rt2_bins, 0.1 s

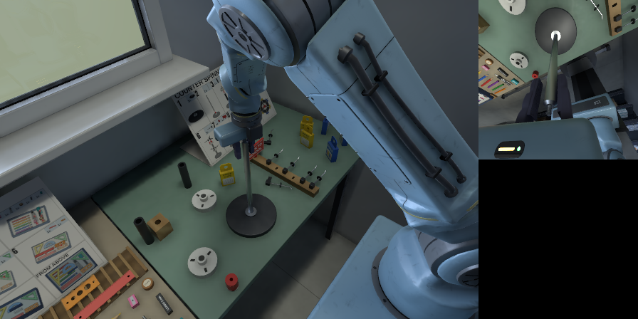R 492 -17 279, 0 0 -100, -30 -95 0, 26. Base. Camera 126 354 738, 54 -49 -69, -73 -68 -8

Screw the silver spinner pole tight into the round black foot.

0 130 128 128 128 128 171 163 128 128 128
